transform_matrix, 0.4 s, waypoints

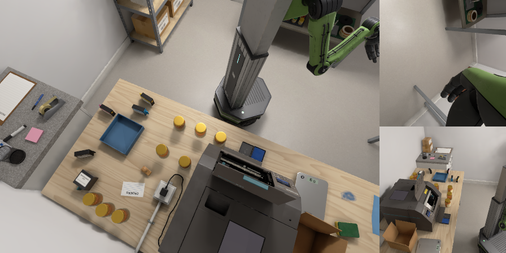R 480 -346 220, 21 -82 -53, 65 52 -55, 74, tips 15 2 124, 22 91 126, 4 91 125, -13 92 121. Base. Camera -720 -798 1172, 7 35 -94, 96 -28 -2
matrix: -0.730 0.650 0.209 0.480 0.232 0.524 -0.820 -0.346 -0.643 -0.550 -0.533 0.220; gripper: 0.074; thumb: 0.015 0.002 0.124; index: 0.022 0.091 0.126; middle: 0.004 0.091 0.125; ring: -0.013 0.092 0.121
base: 0.000 0.000 0.000

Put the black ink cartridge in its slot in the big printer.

matrix: -0.730 0.650 0.211 0.480 0.232 0.526 -0.818 -0.346 -0.643 -0.548 -0.535 0.220; thumb: 0.015 0.003 0.124; index: 0.021 0.090 0.126
base: -0.017 0.000 -0.038
